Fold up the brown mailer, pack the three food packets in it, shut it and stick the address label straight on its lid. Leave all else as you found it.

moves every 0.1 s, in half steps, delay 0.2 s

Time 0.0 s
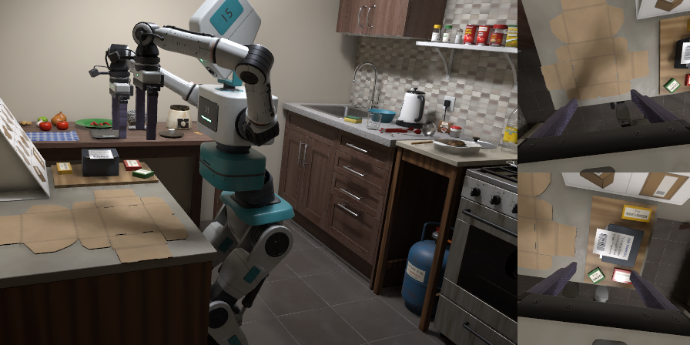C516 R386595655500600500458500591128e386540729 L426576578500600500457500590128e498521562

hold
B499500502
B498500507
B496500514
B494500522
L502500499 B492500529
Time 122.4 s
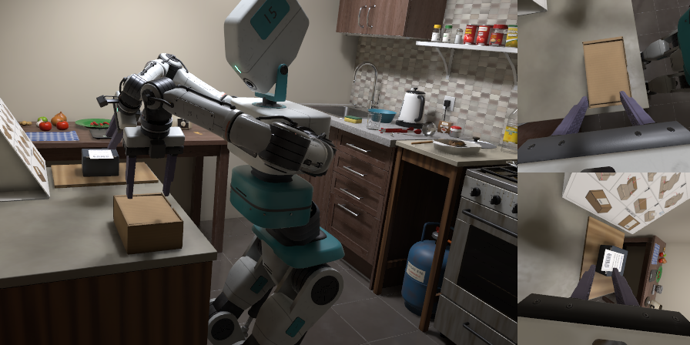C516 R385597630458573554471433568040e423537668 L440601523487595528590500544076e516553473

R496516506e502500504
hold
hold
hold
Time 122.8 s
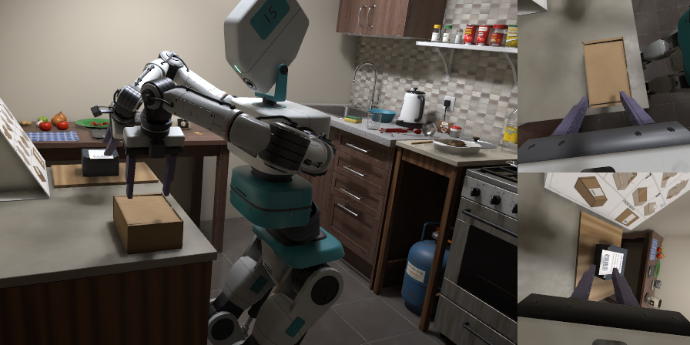C516 R382603635458572556473432568040e424535668 L441601523487595528590500544076e516553473

hold
hold
L501500502
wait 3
R492514512
R484530524
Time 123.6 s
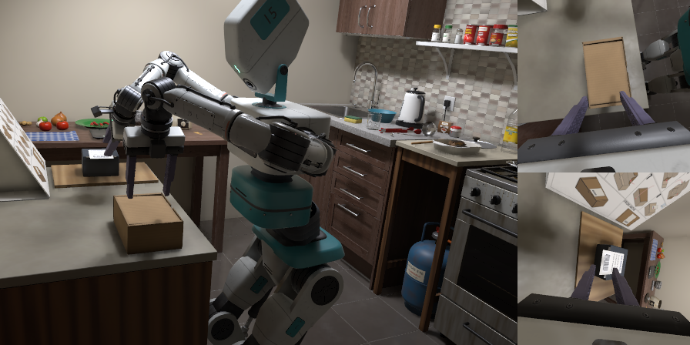C516 R382603634458572555472432568040e424535668 L441601523487595528590500544076e516553473

R475544534500502500500 L500500500
R472548537
R476542532
R484530524500500500487
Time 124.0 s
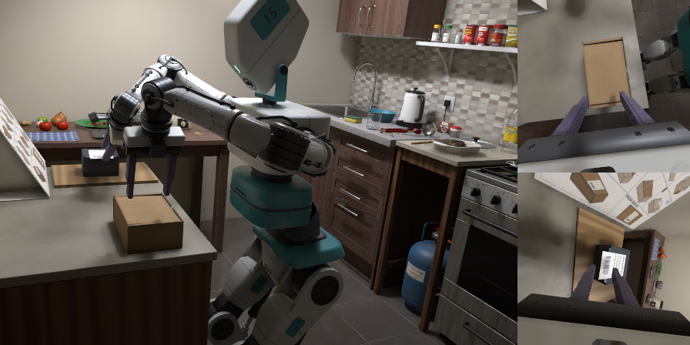C516 R378610640459572556473432568040e423538671 L441601523487595528590500544076e516553473

R491508515
R494490507500500500473
R497482503
R500482504500500500483
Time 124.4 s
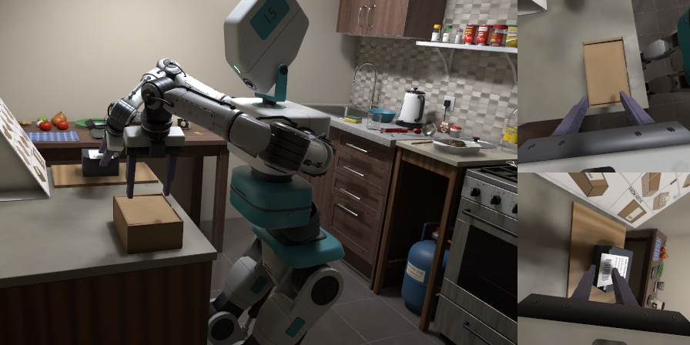C516 R375615645459572556473432568028e423542675 L441601523487595528590500544076e516553473

R498484505
R502498499e505492502
R500498500
R501494497
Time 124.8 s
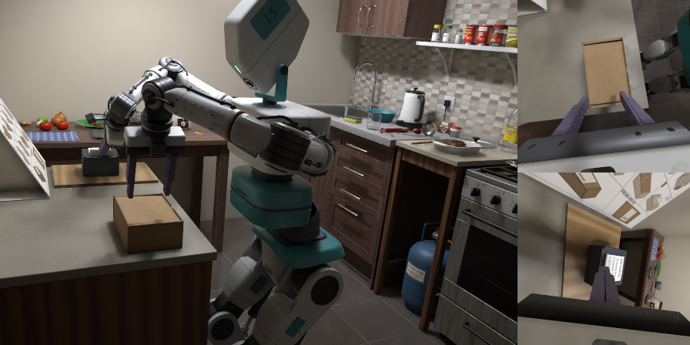C516 R374611646458571556473431567000e424541676 L441601523487595528590500544076e516553473

R502474495
R503448492
R503424492
R500412500
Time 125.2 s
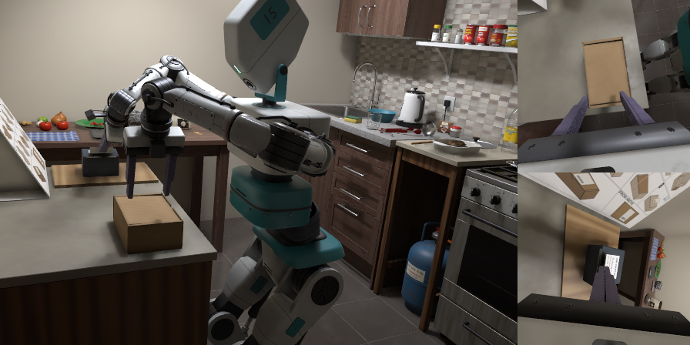C516 R374607645459572556473432568000e425539676 L441601523487595528590500544076e516553473

R496420506e519468505
R497436508e517474504
R500464504e509486501
R501488502
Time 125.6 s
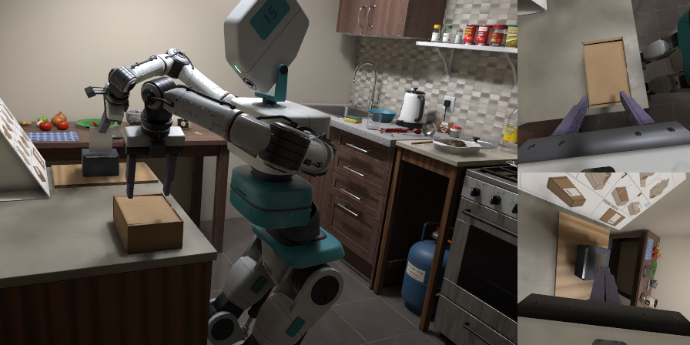C516 R374588646459572556473432568000e429532678 L441601523487595528590500544076e516553473

hold
hold
R510500466499486498500
R523500430497472497500
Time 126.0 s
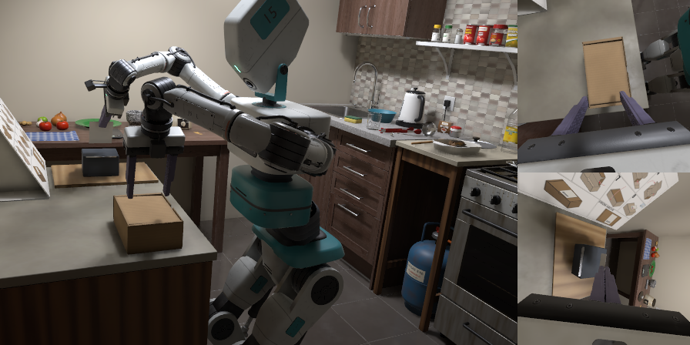C516 R374586646459572556473432568000e430531678 L441601523487595528590500544076e516553473

R535498401497462497500
R542498387494454496500e504480468
R546498381493450494500e506480467
R548494381493450494500e503484466
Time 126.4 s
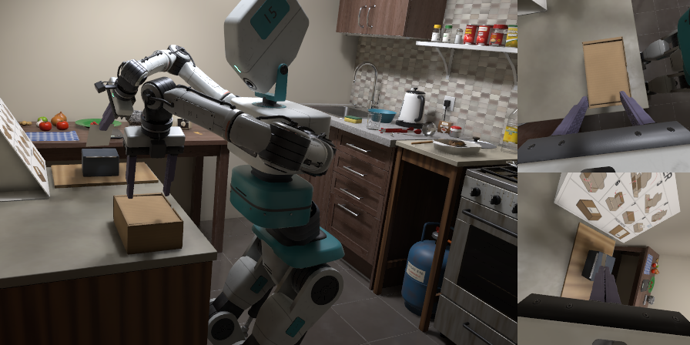C516 R380586629449574544457434561000e429530674 L441601523487595528590500544076e516553473

R550494380494448492500e501488465
R555494382494448492500e501488467
R558494385495448493500e501492467
R561496386495446493500e499494466
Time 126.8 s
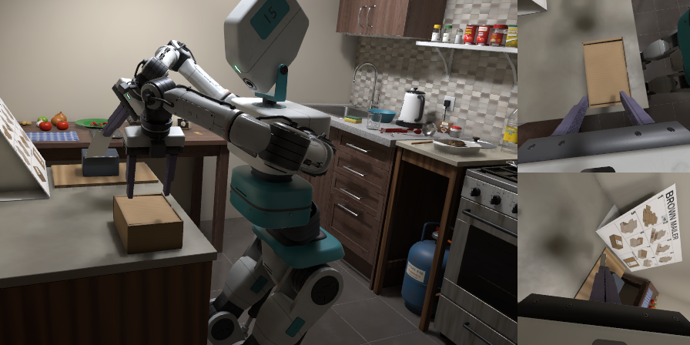C516 R391585603441578519433439542000e430526666 L441601523487595528590500544076e516553473

R564498389497446493500e499496466
R568498392499446492500e497498462
R573506394499446492500e497504460
R574514396498446494500e495508457
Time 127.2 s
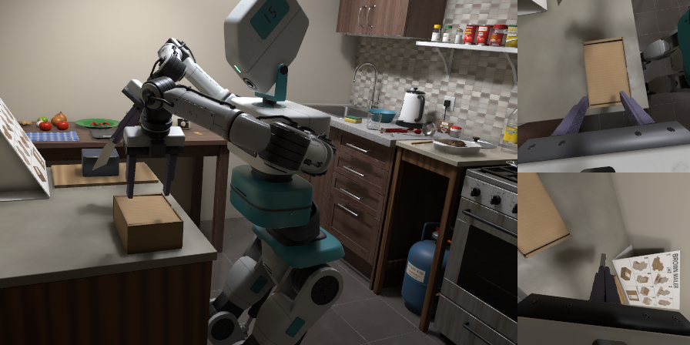C516 R406584576443582491418444509000e430524656 L441601523487595528590500544076e516553473

R575522400497448499500e493512453
R575528404497450499500e494514448
R567530416499454498500e494516455
R553524435499464498500
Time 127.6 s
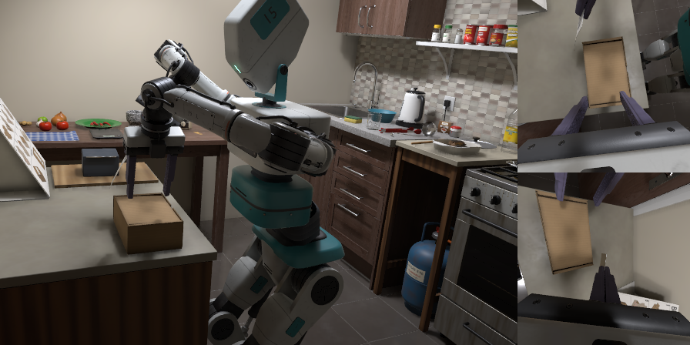C516 R421588557451583472418445481000e429525648 L441601523487595528590500544076e516553473

R530514464498480501500
R508504488498494501500
R500500500
hold
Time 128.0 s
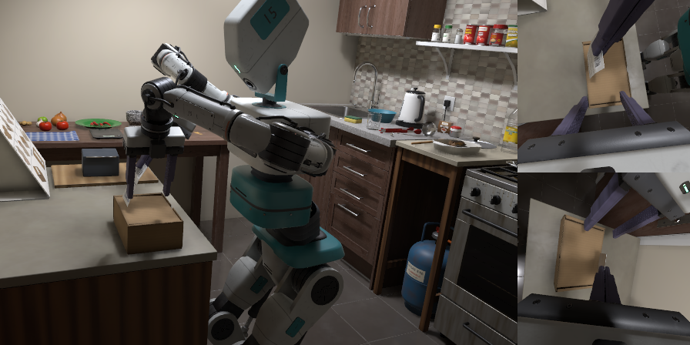C516 R430592545458583462424445464000e429528639 L441601523487595528590500544076e516553473

hold
hold
R498500501
hold
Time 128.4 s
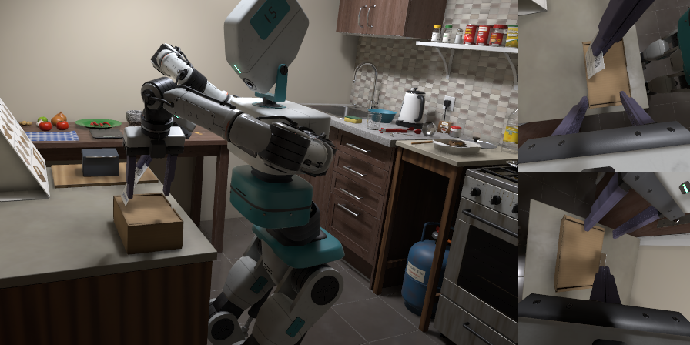C516 R430592545458583462424445464000e429528639 L441601523487595528590500544076e516553473

R498500501
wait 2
R506514504 L500500500500500500460
R515526509 L500500500500500500460
R522530512 L500500500500500500460
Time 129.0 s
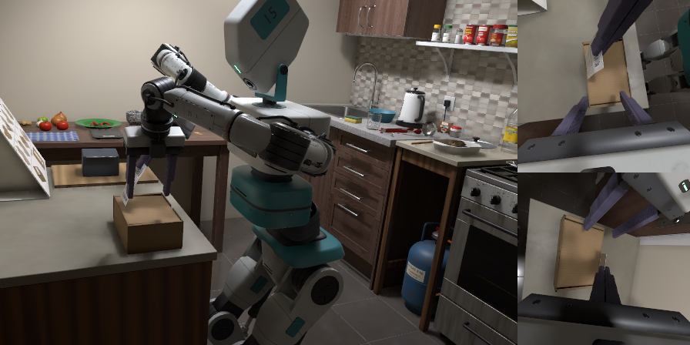C516 R430593546458583462424446464000e428528639 L441601523487595528590500544076e516553473

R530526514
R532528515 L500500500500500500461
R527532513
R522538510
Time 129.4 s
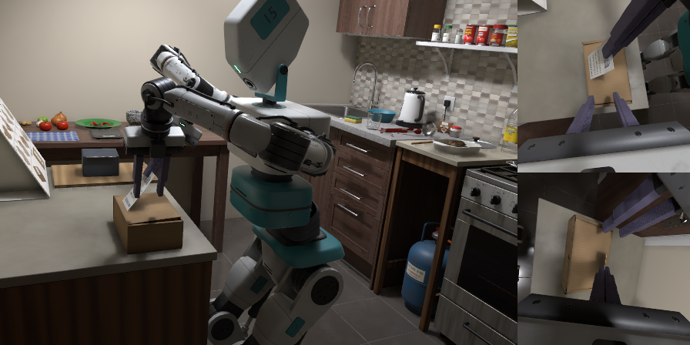C516 R436599548458583462424445464000e428529638 L441601523487595528590500544036e516553473

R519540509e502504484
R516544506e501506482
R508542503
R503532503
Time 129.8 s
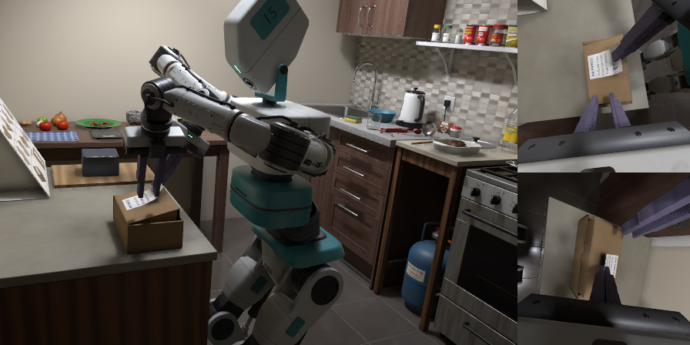C516 R440606550458582462424445465000e428530636 L441601523487595528590500544027e516553473

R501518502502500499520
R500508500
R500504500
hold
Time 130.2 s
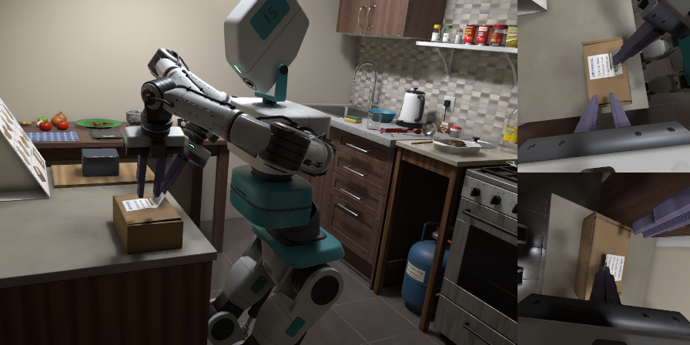C516 R441612551458583462424445465000e428532634 L441601523487595528590500544027e516553473

hold
hold
R501496502 L499502503
R510474513 L492508516503500501500
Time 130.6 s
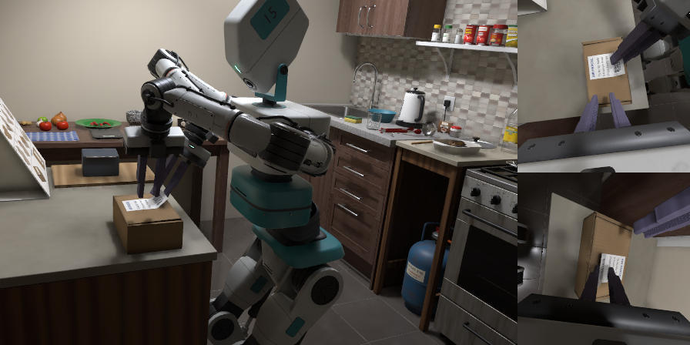C516 R441612551459583462424446464020e427532634 L441601523487595528590500544027e516553473

R516450528500502500540 L484516535505500502500
R505432548500500500540 L476524551505500502500
R484428565500500500540 L470528558506502504500
R454446571500500500540e493496609 L469530561506502504500
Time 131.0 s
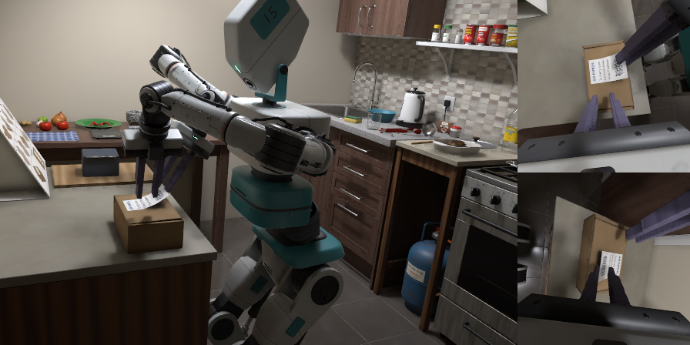C516 R443605555458583463424446465020e428529637 L438603528486594530590499544027e514554474

R430468572500500500540e491516614 L469530561506500504500
R420482572502500499531 L469532561508500503500
R417484571 L472532557508500503500e468510516
R428486560 L482532536
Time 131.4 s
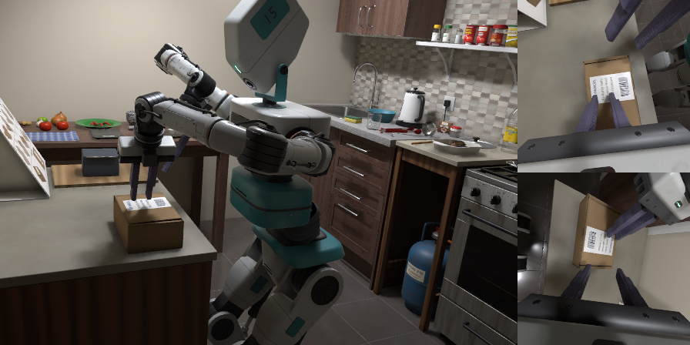C516 R430594572459583462424446464060e426531666 L431611543484592535590500543027e504557478

R444490547 L495532513
R468494526 L500522500501500502500
L502508499
L504494498
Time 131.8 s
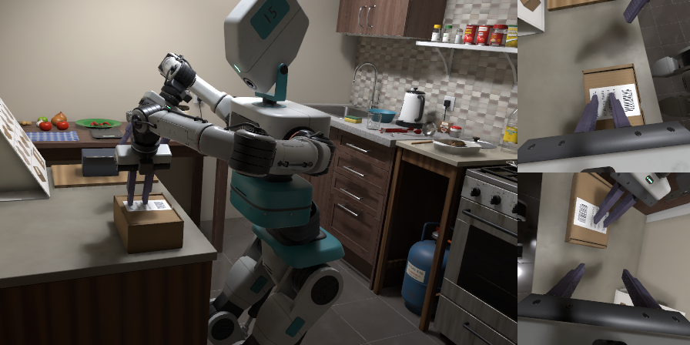C516 R418592583459583462424446464090e427538681 L428616548482591537590501543027e501559479

L507478501
L524466510
L540472518
L540498518
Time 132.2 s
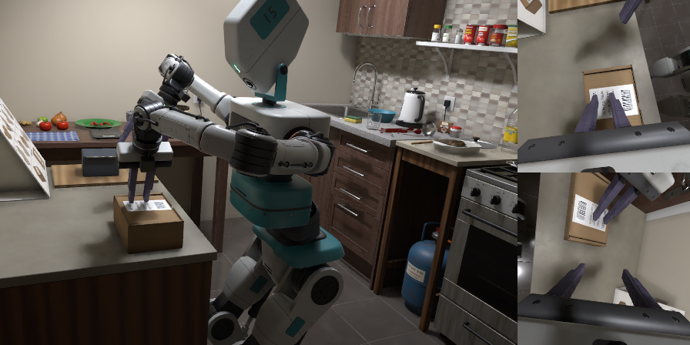C516 R417592582459583463424446464090e427537680 L429613548482591537590500543027e502558479

L532522515e516500491
L518534508
L505530502
L500518500
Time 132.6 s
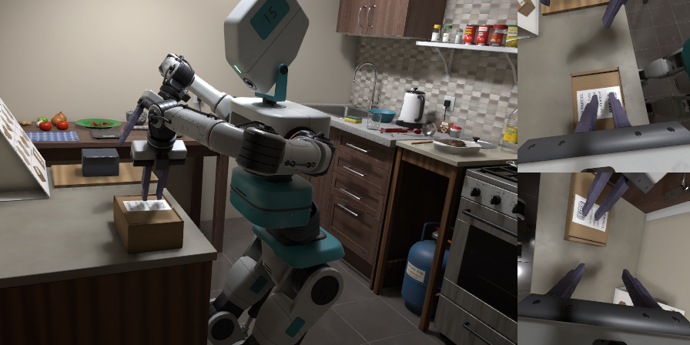C516 R418592582459583463424446464090e427537680 L437615551482591537590501543027e506557477

L500508500
hold
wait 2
L502480495
L504454483501502497540
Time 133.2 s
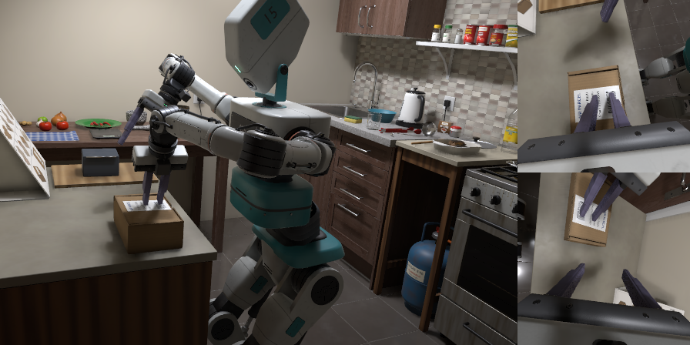C516 R418592582458583463424446464090e427537680 L437616552482591537590501543027e506558477

R500500500 L507438458500502500540
L510440431500500500540
L513444417500500500540e549488482
L512450415500500500531e544488486
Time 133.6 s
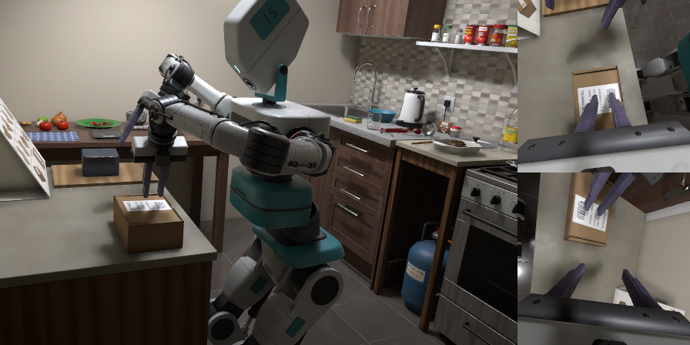C516 R417592582459583463424446464090e427537680 L439607545482591537591500542048e511556475

L511458426
L507466443
L504480468
hold
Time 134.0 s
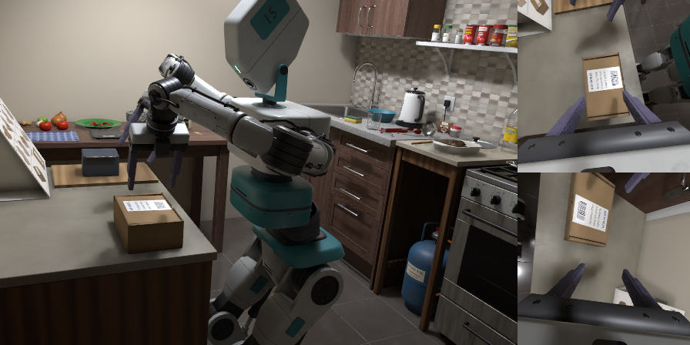C516 R418592582459583463424446464090e427538680 L441596528482591537591500542090e519554472

hold
hold
hold
hold
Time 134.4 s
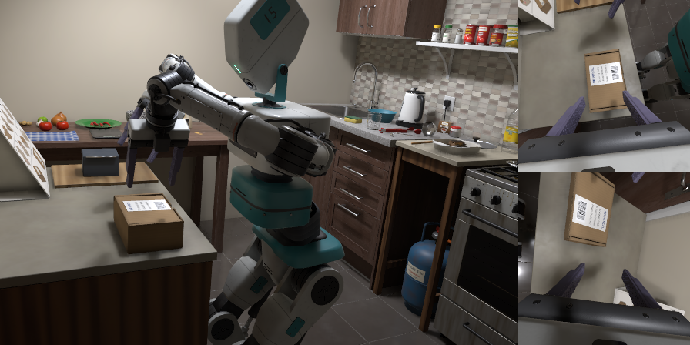C516 R417592582459583463424446464090e427538680 L441594526482591537591500542090e519554472

hold
hold
hold
hold
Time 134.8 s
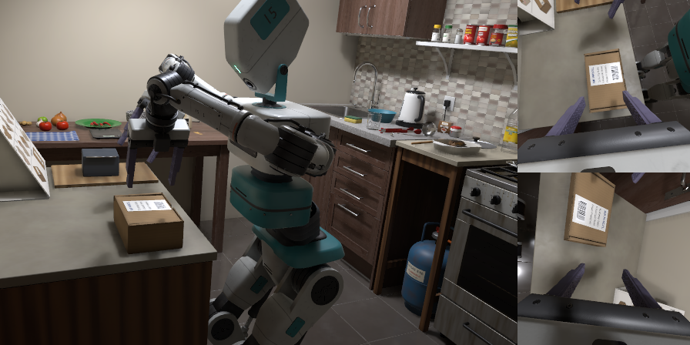C516 R417592582458583463424446464090e427538680 L441595526482591537591500542090e519554472

hold
hold
hold
hold
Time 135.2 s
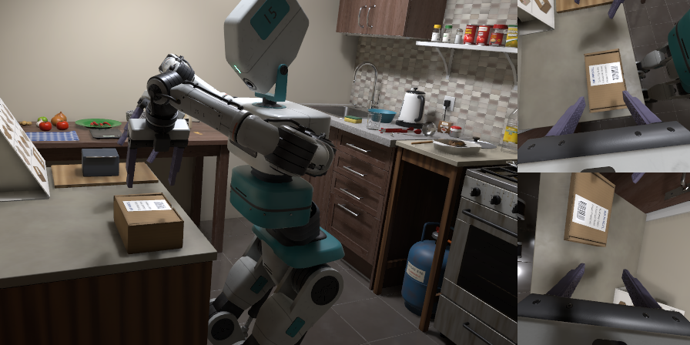C516 R417592582458583463424446464090e427538680 L441595526482591537591500542090e519554472

done
